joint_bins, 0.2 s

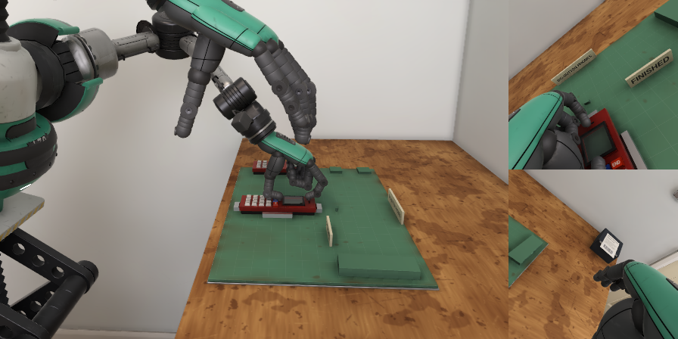R joints 6 121 33 119 102 -66 46, 496 -249 255, 0 0 -100, 100 0 0, 96, tips 15 -12 123, 21 106 124, 4 106 125, -13 107 122, -28 104 102. L joints 125 51 -120 118 54 -57 83, 557 142 22, 4 -5 -100, -100 -1 -4, 26, tips 16 -19 107, 17 -74 108, 6 -45 65, -10 -43 57, -22 -41 52. Torso joints 150. Base. Camera 540 -726 365, -6 95 -31, 100 7 0

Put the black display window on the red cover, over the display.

128 128 128 128 128 128 128 255 128 128 128 128 128 128 128 128 128 128 128 128 128 128 128 128 128 128 128 128 128 128 75 128 129 129 128 128 128 128 128 128 128 128 128 128 128 128 128 128 128 128
